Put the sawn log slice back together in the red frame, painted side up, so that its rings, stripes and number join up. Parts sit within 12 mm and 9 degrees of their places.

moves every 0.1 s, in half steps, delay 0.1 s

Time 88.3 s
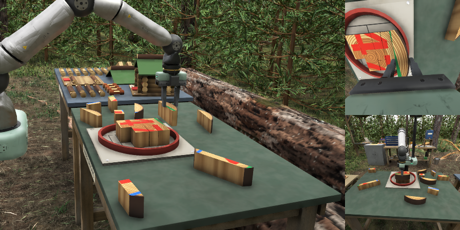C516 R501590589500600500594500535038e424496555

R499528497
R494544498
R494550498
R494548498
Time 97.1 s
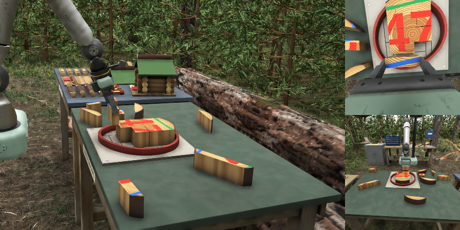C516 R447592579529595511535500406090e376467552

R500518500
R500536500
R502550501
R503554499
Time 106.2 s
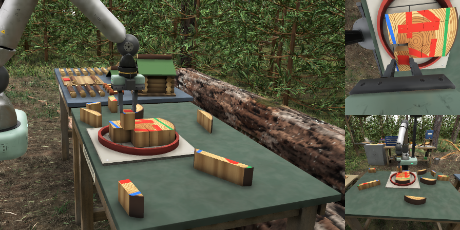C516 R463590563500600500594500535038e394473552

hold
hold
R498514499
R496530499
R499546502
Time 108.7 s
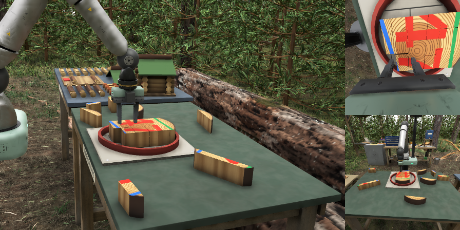C516 R461601572500600500593500535048e400477558

R471500606
R471500608e486508552
R471500608
R471500608500502500500
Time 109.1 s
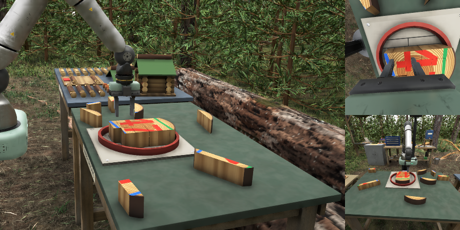C516 R455601595500600500594500535048e397479568

R471500606
R473502607
R473500607
R471500608
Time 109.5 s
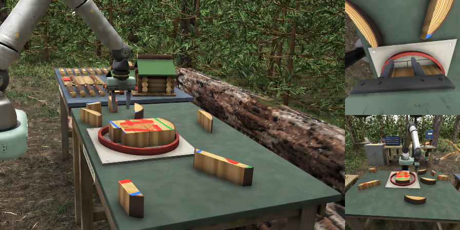C516 R449601619500600500594500534048e395483579

R471500608500502500500
R471500606
R471500606e487532557
R471500606e487536557
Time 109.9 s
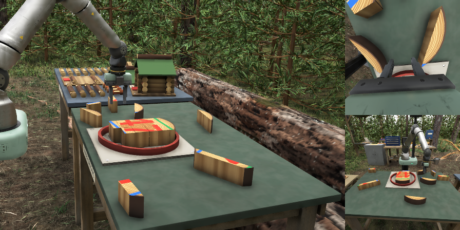C516 R442601643500600499594500533048e393489591

R471502606e489540556
R473500607502502501500e490544554
R471500606
R471502606
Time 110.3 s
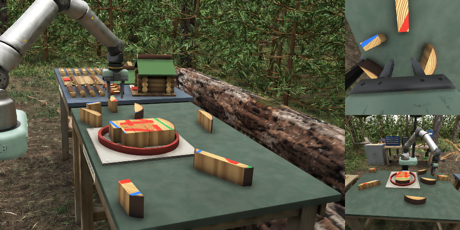C516 R436601666499600500595501532048e391499603

R472506605
R475508595
R481508572501502498500
R488506547
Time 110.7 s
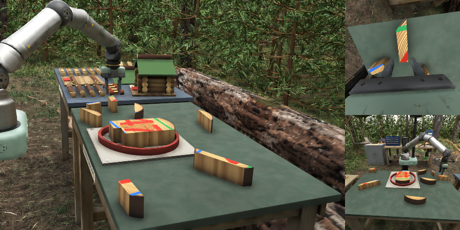C516 R430602688499600500595501532048e390513614

R495504521
hold
R500500500
hold
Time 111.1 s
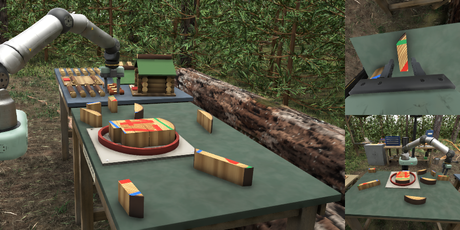C516 R429603692500600500595500531048e389515616

hold
R501514503
R501528504
R501532503
R500524500
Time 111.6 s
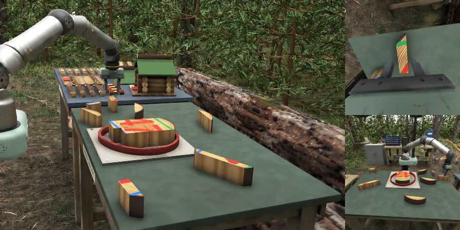C516 R429607693500600500595500531048e390518617

R500518500
R500512500
hold
hold
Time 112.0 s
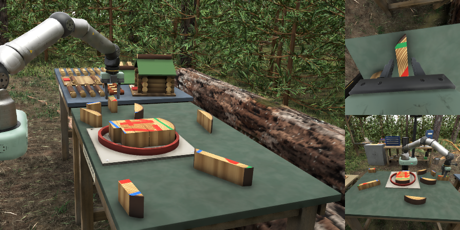C516 R429610693500600500595500531048e390519618

R500500500500498500474
hold
hold
hold
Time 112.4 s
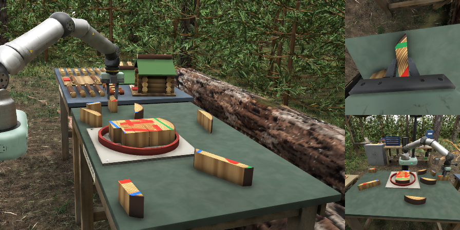C516 R429610693500600500595500532029e390519618

hold
R500500500500500500490
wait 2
R500474500
R502448494500504500500
R513428475502514501500
R525424452500524500500
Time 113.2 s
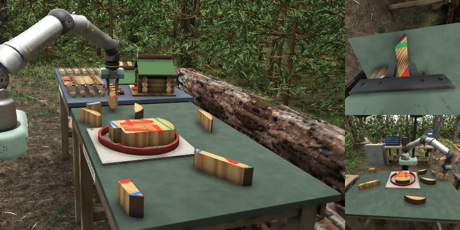C516 R430601690500600501596500528029e390513614

R535424430500534500500
R542436417500542500500
R546460412499546502500e497444454
R546484412499546502500
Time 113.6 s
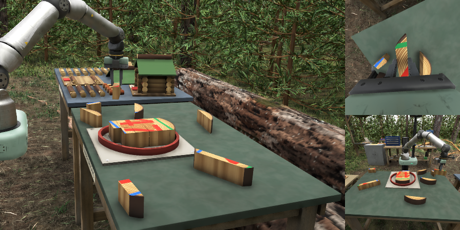C516 R439588673500600501600500498029e389498604

R544496411498544499500
R544498410498544499500
R544498411500544500500
R546500412500544500500
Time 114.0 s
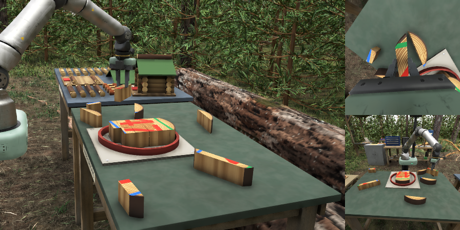C516 R449587654500600501593500464029e390491595

R546500412500544500500
R545500414500544500500
R544498411500544500500
R544498411498544499500e507490479
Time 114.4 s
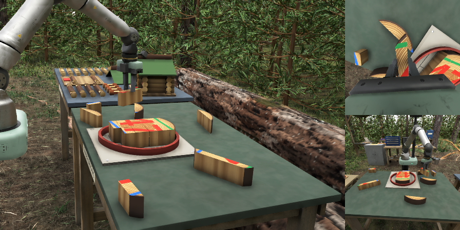C516 R458587634500600501576500435029e392487588

R544500411497546501500e508494482
R543502413499544502500e513496481
R544506416500542500500
R540510423501540498500
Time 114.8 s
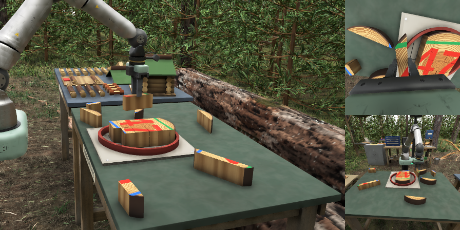C516 R468588615500600500550500414029e395486584

R529510440500530500500
R520506460500520500500
R510504482498510499500
hold
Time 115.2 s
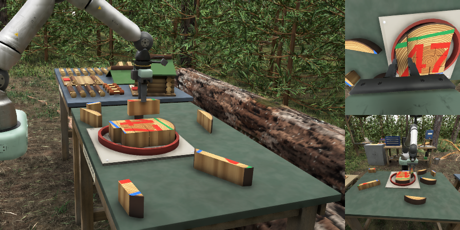C516 R473590606500600500535500406029e398486582

hold
hold
hold
R500514500
R500528500
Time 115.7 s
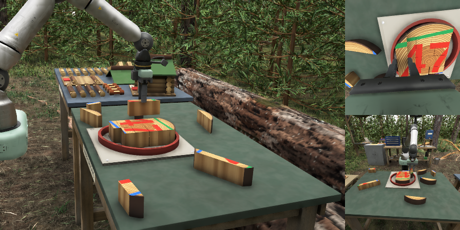C516 R473591606500600500535500406029e398487583

R501544496
R500550494
R500548494
R501540498
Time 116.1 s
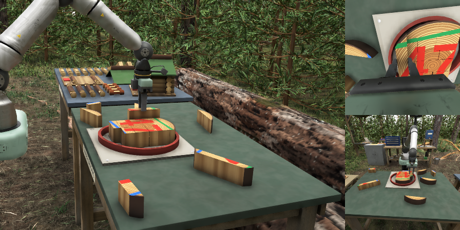C516 R473601605500600500535500406029e402490585

R500530500
R500522500
R501512498
R501506498
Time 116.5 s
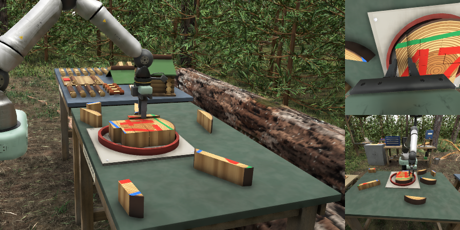C516 R473606605500600500535500406029e404492586

R500502500
hold
hold
hold
R500500500500500500510
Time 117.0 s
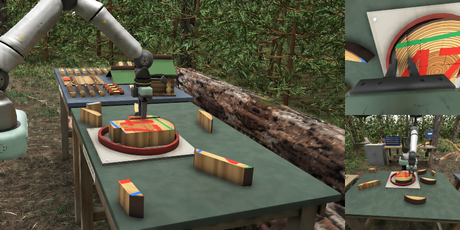C516 R473607605500600500535500406029e404493586

hold
hold
hold
R498490499
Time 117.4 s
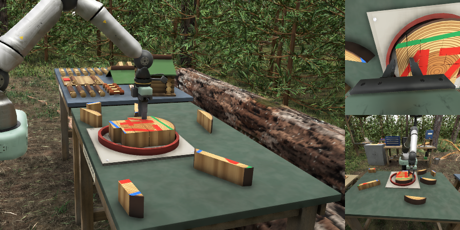C516 R473607605500600500535500406039e404493586

R498474499
R490470509500498500500
R476480526500496500500
R455492544499494502504
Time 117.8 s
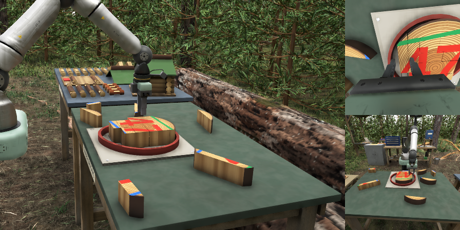C516 R471602607500600500537500407039e401490585

R439496559500492500500
R431498569500490500500
R429500570500490500500e457492525
R429500569502490501500e457494525
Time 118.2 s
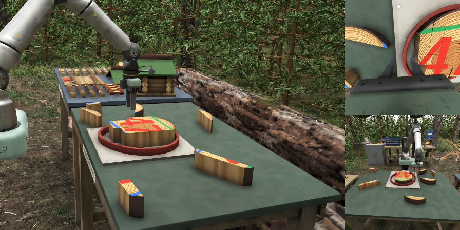C516 R456601621500600500543500410043e392487590

R428500568502490501500
R429500569500490500500
R429500570500490500500
R429500570500490500500
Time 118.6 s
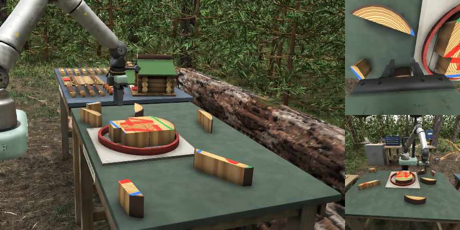C516 R440601636500600500550500413043e383487594

R429500569500490500500
R429500570500490500500
R429500570500490500500
R430504567500490500500
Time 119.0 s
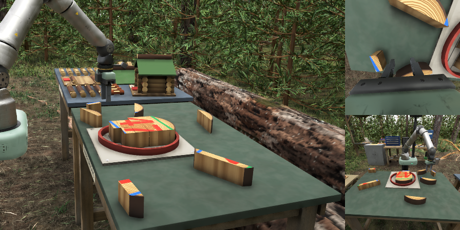C516 R425601652501600500556500417043e375488599

R433508565502490501500
R445508555502492501500
R461506539500494500500
R478504522
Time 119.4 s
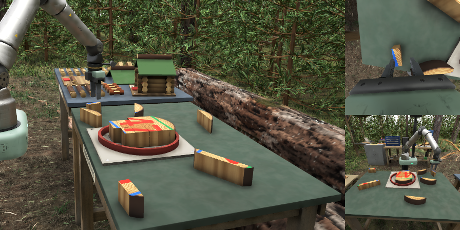C516 R413603664501600500561500421043e370491604

R490504509
hold
hold
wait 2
R500514500
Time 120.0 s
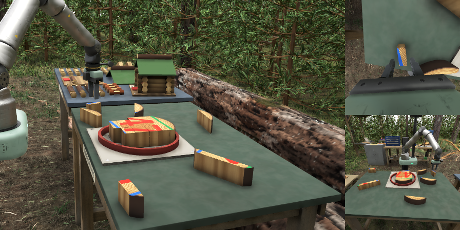C516 R412603665500600500561500421043e370491604

R499526502499500502500
R501530503
R502526501e500514513
R500518500
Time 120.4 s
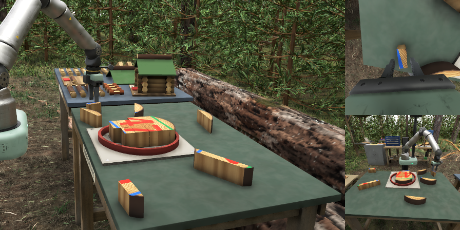C516 R412608665500600500561500421043e371494607

R500510500
R500504500
hold
R500500500500500500476
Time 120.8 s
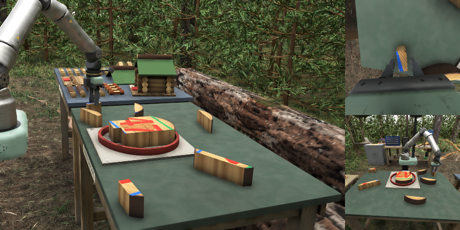C516 R412610665500600500561500421043e371495608

R500500500
hold
hold
hold
